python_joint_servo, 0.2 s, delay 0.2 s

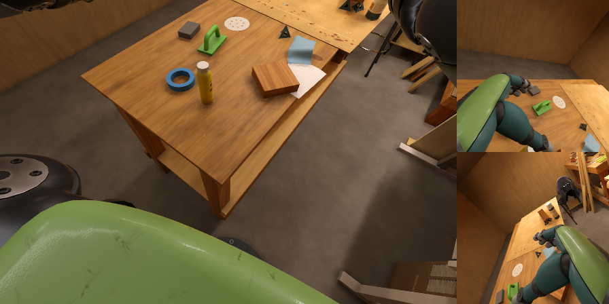R joints 77 20 -53 126 22 -93 136, 518 45 458, 52 81 -27, 85 -53 2, 96, tips 15 -12 123, 21 106 124, 4 106 125, -13 107 122, -28 104 102. L joints 52 104 -32 141 49 -68 145, 458 393 397, 83 -31 -47, -35 -94 0, 96, tips 15 10 124, 21 -104 124, 4 -105 125, -13 -105 122, -28 -103 103. Camera 109 30 566, 44 22 -87, 45 -89 0
right.servo_j([1.347, 0.348, -0.919, 2.199, 0.389, -1.620, 2.373])
right.gripper.move(0.096)
right.move_thumb(0.015, -0.012, 0.123)
right.move_index(0.021, 0.106, 0.124)
right.move_middle(0.004, 0.106, 0.125)
right.move_ring(-0.013, 0.107, 0.122)
right.move_little(-0.028, 0.104, 0.102)
left.servo_j([0.913, 1.820, -0.556, 2.467, 0.852, -1.179, 2.538])
left.gripper.move(0.096)
left.move_thumb(0.015, 0.010, 0.124)
left.move_index(0.021, -0.104, 0.124)
left.move_middle(0.004, -0.105, 0.125)
left.move_ring(-0.013, -0.105, 0.122)
left.move_little(-0.028, -0.103, 0.103)

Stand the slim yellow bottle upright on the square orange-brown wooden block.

left.servo_j([0.799, 1.788, -0.767, 2.380, 0.655, -0.940, 2.472])
